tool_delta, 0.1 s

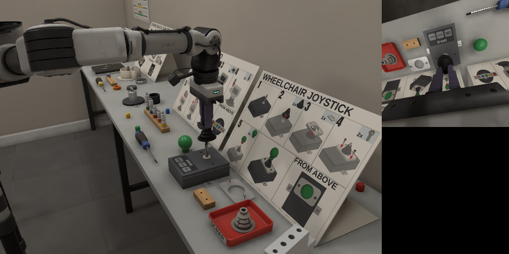R 28 380 821, 0 100 1, -42 -1 91, 14. Base. Camera 541, -2 43 90, 100 4 0

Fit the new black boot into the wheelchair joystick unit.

R501500504500500500498
